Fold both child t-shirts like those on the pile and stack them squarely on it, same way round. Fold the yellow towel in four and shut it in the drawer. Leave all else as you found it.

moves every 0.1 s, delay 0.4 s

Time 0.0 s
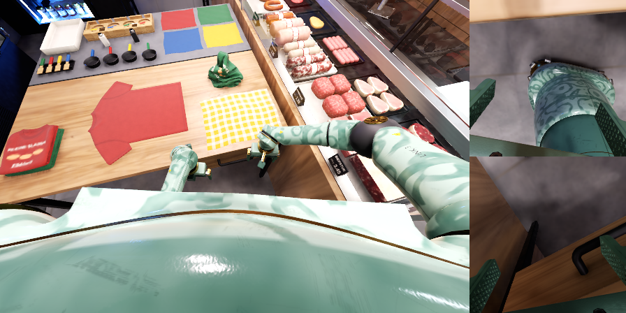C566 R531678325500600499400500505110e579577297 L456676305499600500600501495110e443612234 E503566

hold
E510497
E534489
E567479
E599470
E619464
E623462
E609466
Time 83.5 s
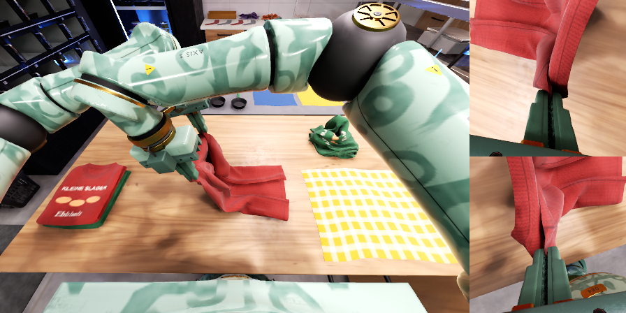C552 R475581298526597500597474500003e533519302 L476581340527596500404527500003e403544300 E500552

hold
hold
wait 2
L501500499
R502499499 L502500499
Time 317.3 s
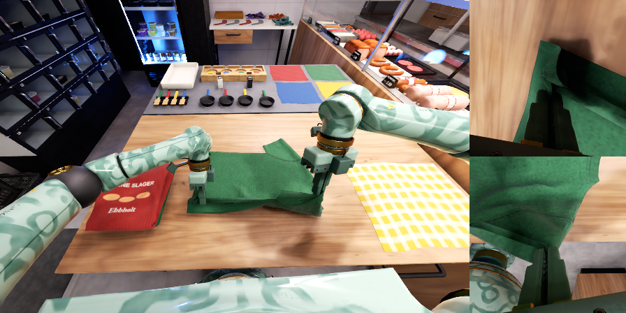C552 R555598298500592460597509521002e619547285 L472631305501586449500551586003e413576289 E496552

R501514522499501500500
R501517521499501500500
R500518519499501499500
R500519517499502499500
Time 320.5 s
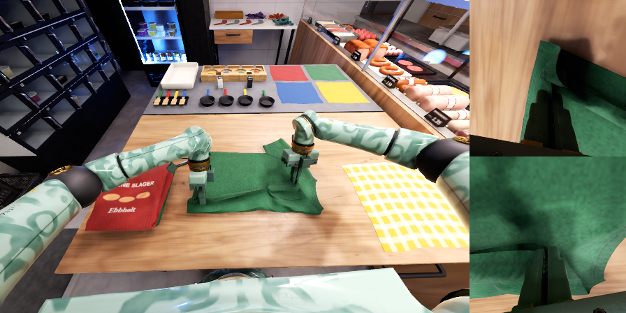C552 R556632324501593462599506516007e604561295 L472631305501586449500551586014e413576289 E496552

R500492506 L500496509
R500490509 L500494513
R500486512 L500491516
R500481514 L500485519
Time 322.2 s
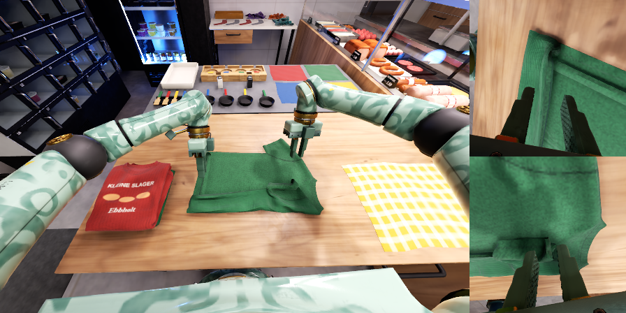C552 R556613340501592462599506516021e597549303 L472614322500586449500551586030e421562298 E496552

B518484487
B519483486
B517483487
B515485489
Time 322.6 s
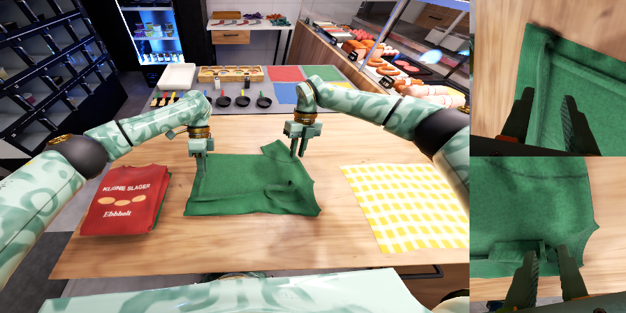C552 R556613340501593462599506516021e598549303 L472614323501586449500551586030e421562299 E496552

L500499498501500500500 B512489492
L499499499 B507494495
hold
hold
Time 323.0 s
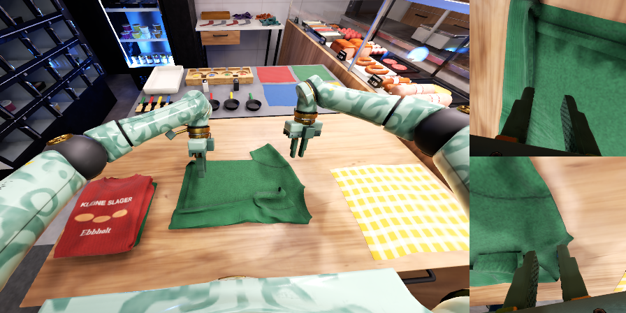C552 R556613339501592462599506516021e597549302 L472614322500586449500551586030e421562298 E496552

hold
hold
R499500502501498500500 L500500501500497501500
R498499503501496501503 L498500501501493503500
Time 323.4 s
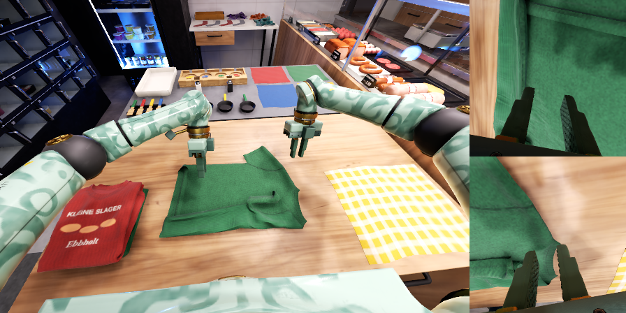C552 R556613339501592462599506516021e597549302 L472614322500586450500550586030e420562298 E496552

R497499504502495502500 L497499502502488505500
R496500506502493502500 L497499503502485506503
R495501507502492502500 L497500503502484507500
R495500507503492502503 L496500503502484507500
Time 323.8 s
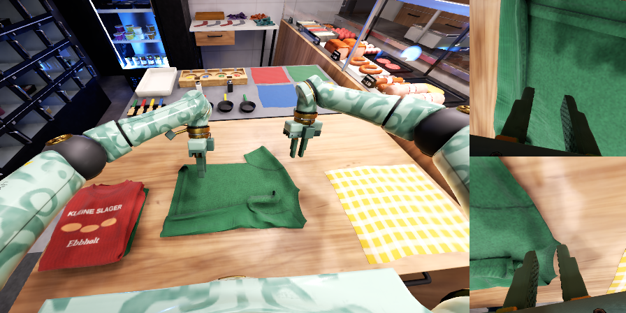C552 R555613340501593463598506517021e597549303 L472614323501587450498550587030e420562298 E496552

R496500506503492502500 L496500503502484506500
R496500506503492502500 L497500503502485506500
R495501507502492502500 L497500503502485506500
R495501507502492502504 L496500504502484507500
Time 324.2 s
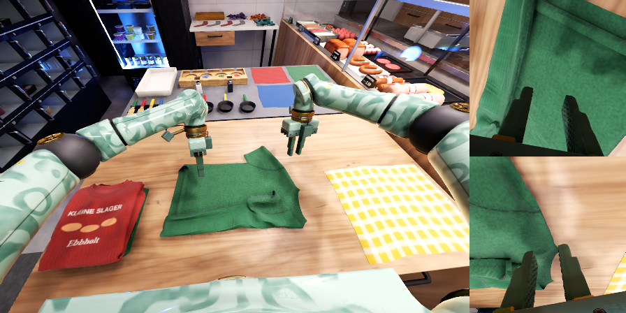C552 R554613343502594465596508527024e595549304 L470614324503588453475546585033e418561298 E496552

R495500506503493502500 L496500503502484507503
R496500506503493502500 L497500503502484506500
R496500506503492502500 L497500503502484506500
R495501506503492502500 L496500504502484507500
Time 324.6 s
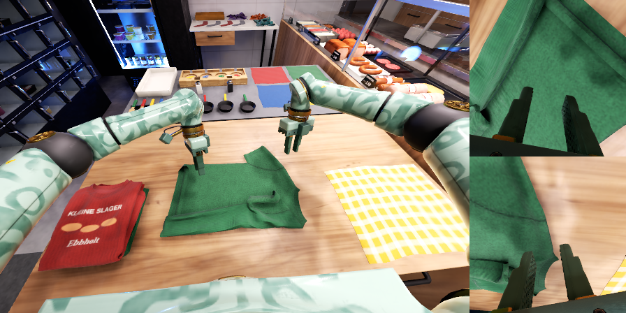C552 R552614346503595469591510539027e592548305 L469614326506590457451540577033e415559297 E496552

R495501506502492502500 L496500504502485507500
R495501506502492502504 L496500503502485506500
R495501506503492502500 L496501503502484506500
R495501505503492502505 L496501504502484507503
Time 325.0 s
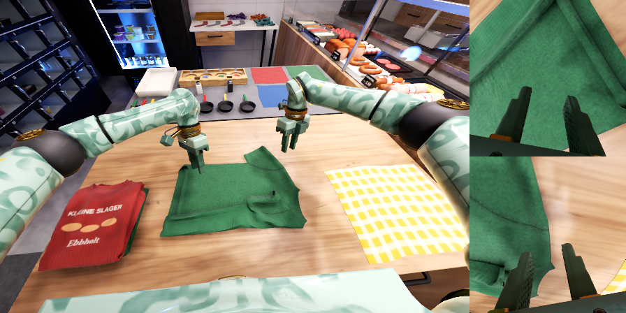C552 R550614349503596473586511550031e591548306 L467614327507592461429532563036e412557297 E496552

R496501505503492502500 L496500504502484507500
R496501506503493502500 L496500503503484506503
R495501506502493502500 L497500503503485506500
R494501505502492502503 L496500504502485507500
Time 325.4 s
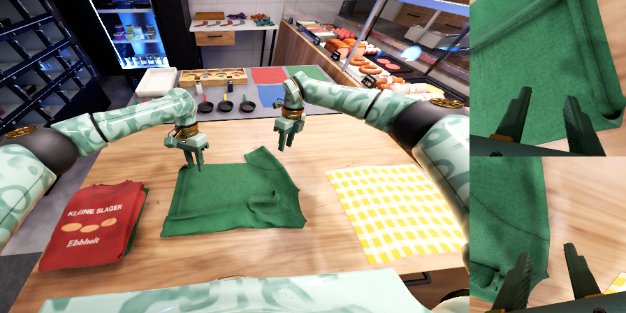C552 R548615352504597477578512561035e588548307 L466614329507594466413523544036e410556297 E496552

R495501505503492502500 L496500504501484507500
R496502505503492503500 L496500504502484506500
R495501505503492502500 L496500503502484506500
R495501505502492502500 L496500503502484506500
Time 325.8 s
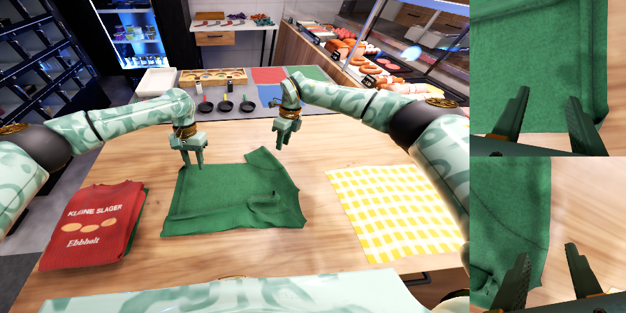C552 R545616354503598481570512570038e587548308 L464615331505596471403512522040e409553297 E496552

R495501505502492501500 L497501504502484504500e497493500
R495502505502493500500 L497501504502483503500
R495502505503493501500 L496501503502483503500
R495502505503492501500 L496502504502483502500
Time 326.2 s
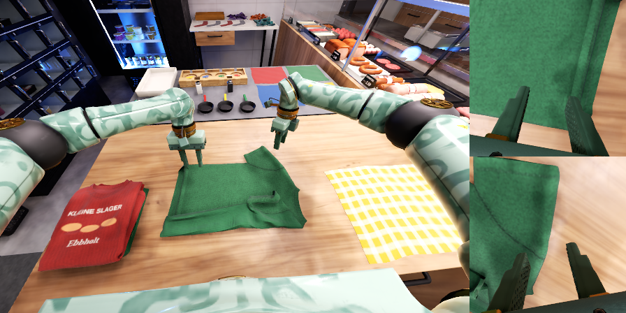C552 R543617357502599485561511579041e585549308 L462615333503597475400502497040e409551297 E496552

R495503505502492500500 L497502504502483502500
R495503505502493500500 L497503504502484502500
R495503505502493501500 L497504504502483502500
R495504504502492501500 L497504503502483503500
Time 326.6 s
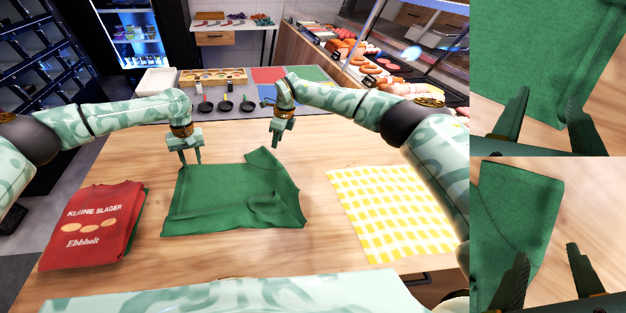C552 R541617359502599489551509586041e583549309 L461615334503598479404497472040e407549297 E496552

R495504504502492500500 L497504504502483503500
R495504504502493500500 L497504504502483502500
R495504504502493501500 L496505504502483502500
R494504504502492501500 L496505504502484503500
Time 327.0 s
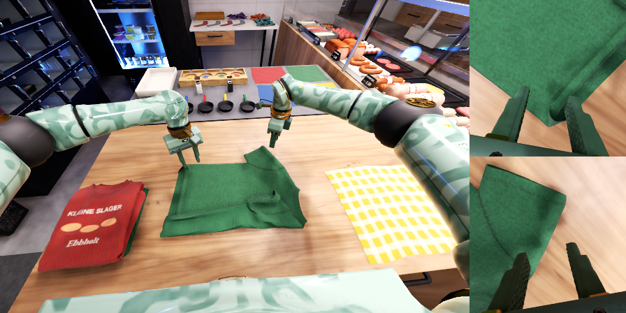C552 R539619362502600492540507591041e581550310 L459617336506598483415496447040e405548296 E496552

R494504505503492500500 L497505504502483503500
R495505505503493500500 L497505504502483502500
R495505504502493501500 L496506504502484502500
R495505503502492501500 L496507504502483502500
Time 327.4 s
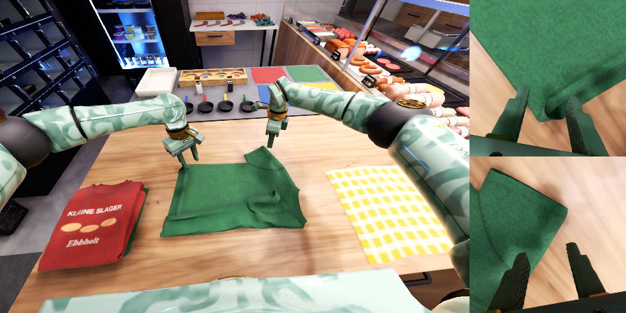C552 R536621364502600495529504596041e578551310 L458619338506599487432495427040e404548295 E496552

R495505504502492501500 L497507504502483503500e501497500
R495505504502493500500 L497506504502483503500e502496501
R494505504502493500500 L496506504502483502500
R494506503502492501500 L496507504502483502500
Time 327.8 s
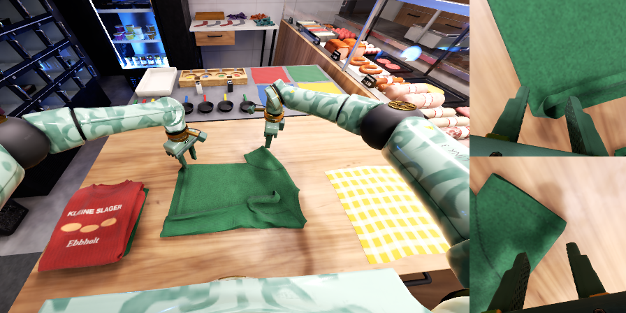C552 R534623366502600498517501598041e576552310 L456622341505600492454495412040e404548295 E496552

R494506503503492501500 L496507504502483503500
R495505504503493500500 L497506504502484503500
R496504503502494500500 L498505503502487502500
R497503501501496500500 L498504502501491501500
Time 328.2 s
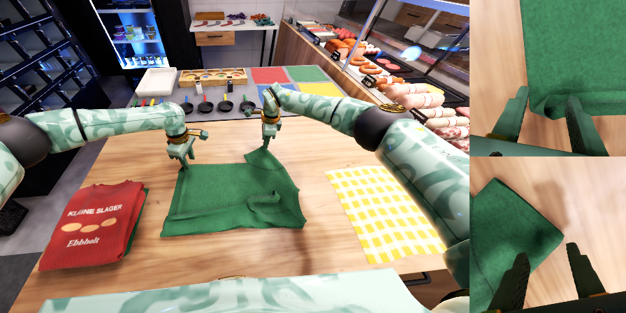C552 R531626368501600501506499600041e573554311 L454625343503600496479497402040e404548296 E496552

hold
R500500500 L500500500501499500500
hold
L499499499500500500500
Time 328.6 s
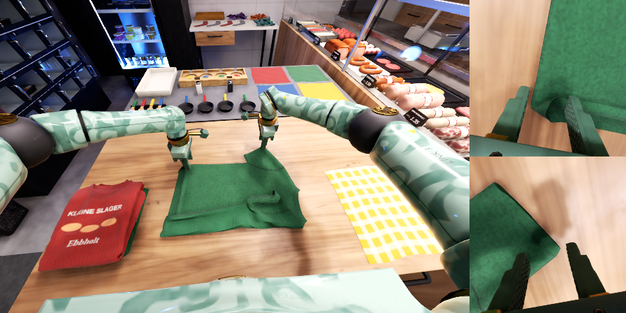C552 R529629370500600505494495600041e571555311 L453628345500600499503499400040e406548296 E496552

hold
R500501499 L501500500
R501506498499499500500 L504506499
R502512497498499501500 L507512498
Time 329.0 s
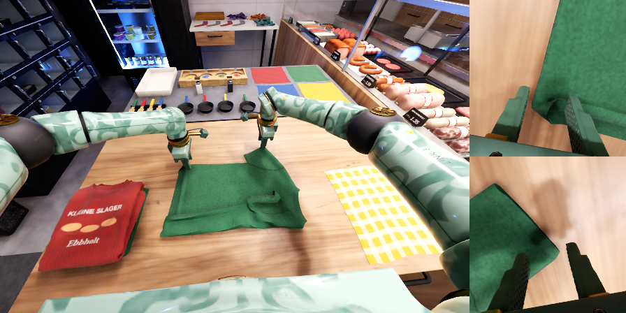C552 R529629370500600505493495600041e570555311 L453629345500600500507500400040e406549296 E496552

R503515497498500501500 L507515498
R503514497498500500500 L507513498
R501508497 L505508498
hold
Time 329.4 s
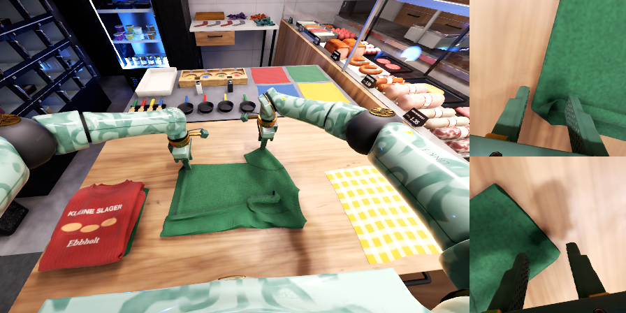C552 R529631370500600504492496600041e570556311 L453630345500600500507500400040e406549296 E496552

hold
hold
hold
R500500500
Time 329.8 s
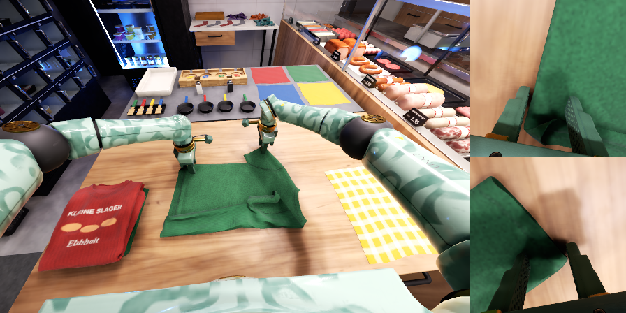C552 R530636368499600501492498600041e568559310 L456636344500600500507500400040e409553297 E496552

R500501500 L500501499
R500502499
R500502499 L500502499
R500503500
R500503500
R500503499500500500493 L500502499500500500496
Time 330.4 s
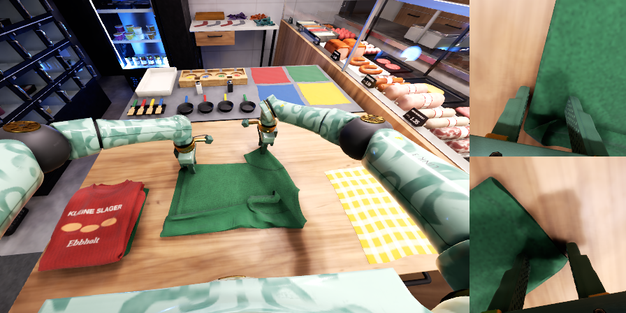C552 R530637368499600502492498600041e568559310 L456636344500600500507500400040e409553297 E496552

R500503498 L500503498
R501503498500500500494 L500503498500500500494
R501503497 L500503497
R501503497500500500494 L500503497500500500492
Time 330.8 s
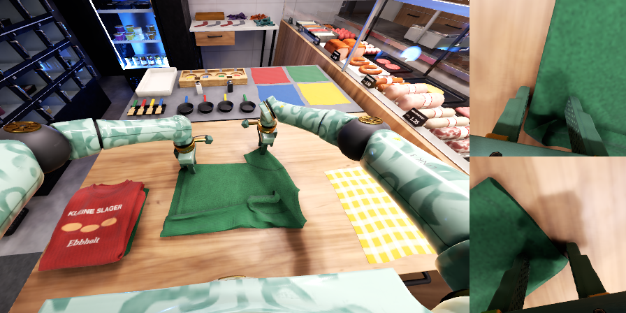C552 R530637369499600502492498600041e568560310 L456636344500600500507500400040e409553297 E496552

R501503497 L500502496
R501503497501500500495 L500503497500500501495
R501503496 L500503496
R501503496500500500493 L500502496500500500494
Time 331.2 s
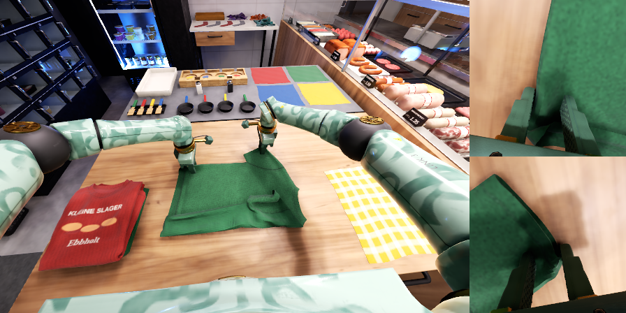C552 R530638368499600501492498600028e569560310 L456636344500600500507500400030e409553297 E496552

R501503496 L499503496
R501503497500500500497 L499503497500500500497
R501503496 L500503496
R500503497499500499495 L500503497500500500495
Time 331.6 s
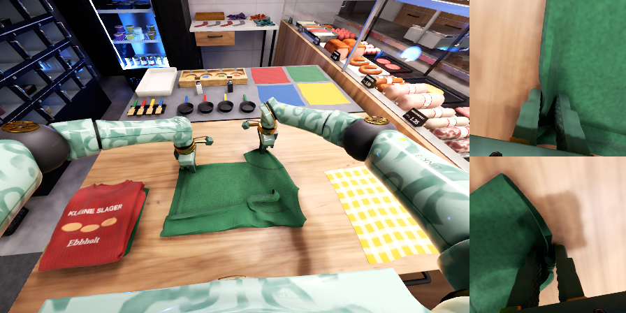C552 R530638367499600502492498600017e571560310 L457636343499600500507500400017e408553297 E496552

R500503496 L499502496
R501503496500500500500 L499503497
R501503497 L500503498
hold
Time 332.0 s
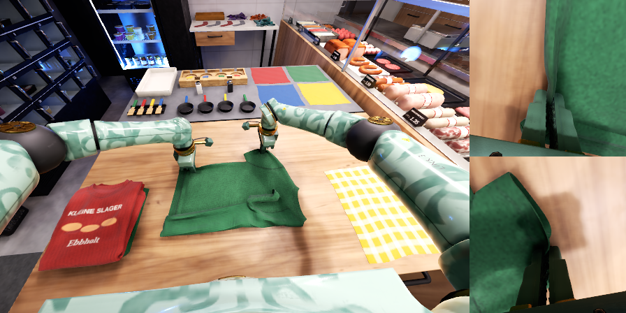C552 R530638365499600502492497600005e572560309 L457636341500600500507500400006e407553296 E496552

hold
R501498497 L500501498501500500500
R501493495501500500500 L500499497
R501485493 L500496496502500500500
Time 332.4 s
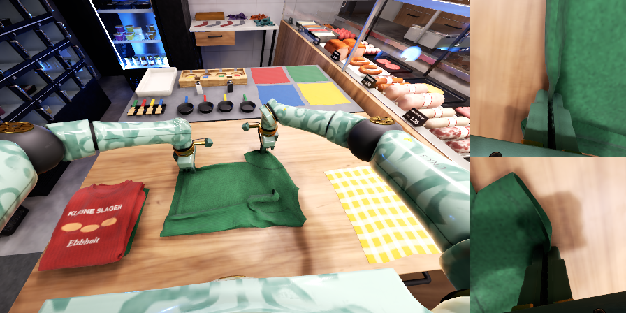C552 R530638365499600502492498600003e573560309 L457636341500600500507500400003e407553296 E496552

R501479491502501500500 L500493496504500501500
R500478490502501499500 L500492496504500501500
R501479489502500499500 L500492496504500500500
R501479488502500500500 L500492496504500500500
